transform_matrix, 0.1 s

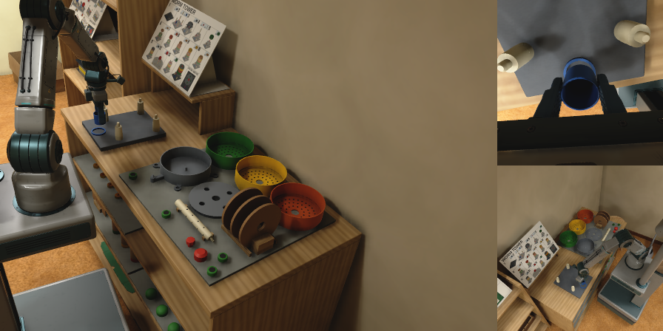R 315 419 88, 0 -1 -100, -1 -100 1, 43. Camera 21 -1099 942, 45 69 -57, 87 -48 11
matrix: 1.000 -0.013 0.000 0.315 -0.013 -1.000 -0.006 0.419 0.001 0.006 -1.000 0.088; gripper: 0.043

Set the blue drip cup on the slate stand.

matrix: 1.000 -0.008 0.006 0.316 -0.008 -1.000 0.001 0.421 0.006 -0.001 -1.000 0.076; gripper: 0.031
